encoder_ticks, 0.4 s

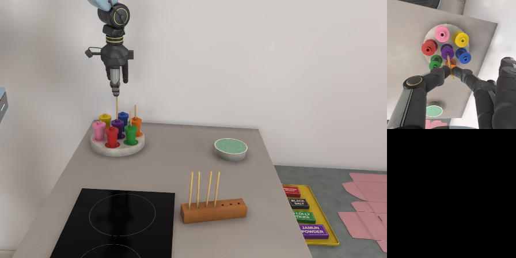R joints -12 19 17 120 -1 37 -52, 539 275 235, 2 11 -99, 14 98 11, 1, tips 0 -14 175, 30 108 170, 0 10 178, -30 96 176. Torso joints 662. Camera 452 -1009 687, 27 86 -43, 96 -27 7
1907,2269,2246,3419,2033,2472,1453,1,0,-14,175,30,108,170,0,10,178,-30,96,176,662

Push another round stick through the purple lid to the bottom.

1877,2328,2214,3440,2022,2390,1458,0,0,-7,172,30,108,170,0,-1,173,-30,95,176,661
